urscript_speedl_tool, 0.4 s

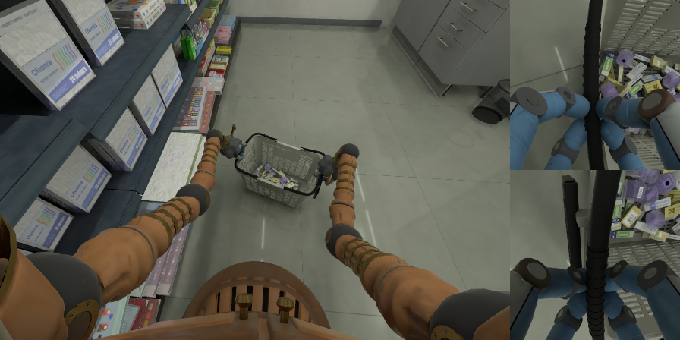R 374 955 635, -12 97 23, -32 -26 91, 8, tips 0 -14 175, 13 1 175, 2 14 175, -14 -1 175. L -91 950 799, 37 85 38, 82 -49 30, 14, tips 0 14 177, 19 -2 177, 1 -19 176, -16 1 176. Camera 1251, 0 82 57, 100 0 0

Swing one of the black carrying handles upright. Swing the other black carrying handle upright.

speedl(in_tool([0.040, 0.068, -0.130, 0.01, -0.02, 0.00]), a=5) # right
rq_move(250) # right
set_thumb([0.000, 0.000, 0.003]) # right
set_index([0.003, 0.000, 0.001]) # right
set_middle([-0.001, 0.000, 0.002]) # right
set_ring([0.000, 0.000, 0.000]) # right
speedl(in_tool([-0.006, 0.092, -0.111, 0.00, 0.00, 0.00]), a=5) # left
rq_move(255) # left
set_thumb([0.000, 0.000, 0.000]) # left
set_index([0.001, 0.002, 0.003]) # left
set_middle([0.000, 0.000, 0.000]) # left
set_ring([-0.005, 0.002, 0.002]) # left
